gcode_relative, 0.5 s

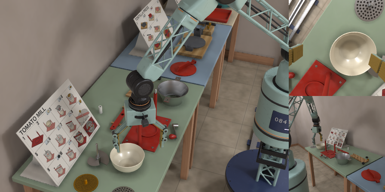R 644 -569 113, 0 0 -100, 51 -86 0, 176. Base. Camera 1757 -106 1270, -75 -30 -59, -37 93 0

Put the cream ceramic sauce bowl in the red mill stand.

G91 G1 X15.8 Y-47.7 Z-0.2
